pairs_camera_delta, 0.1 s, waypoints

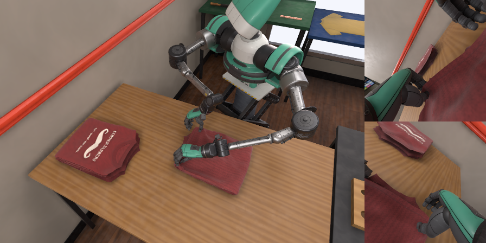R 64 37 1178, 10 75 65, -90 -21 38, 42, tips 15 18 124, 21 75 125, 4 76 125, -13 75 121, -28 77 110. L -11 184 1069, -49 69 53, 84 54 7, 0, tips 13 -44 123, 21 -59 126, 4 -57 126, -12 -50 121, -28 -53 109. Base. Camera 1746, -3 -67 -74

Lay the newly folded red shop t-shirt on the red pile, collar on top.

R: position x=+0 y=+16 z=+15 rotation rx=+0.2 ry=+0.1 rz=-0.1 grip=+1 thumb thumb_x=+0 thumb_y=-1 thumb_z=+0 index index_x=+0 index_y=+1 index_z=+0 middle middle_x=+0 middle_y=+1 middle_z=+0 ring ring_x=+0 ring_y=+0 ring_z=+0 little little_x=+0 little_y=+0 little_z=+0 | L: position x=-1 y=+0 z=+1 rotation rx=-0.1 ry=+0.6 rz=-0.5 thumb thumb_x=+3 thumb_y=-12 thumb_z=-5 index index_x=-1 index_y=+11 index_z=-5 middle middle_x=+1 middle_y=+5 middle_z=-2 little little_x=+0 little_y=+0 little_z=+0 | base forward=+0 left=+0 turn_left=+0.0
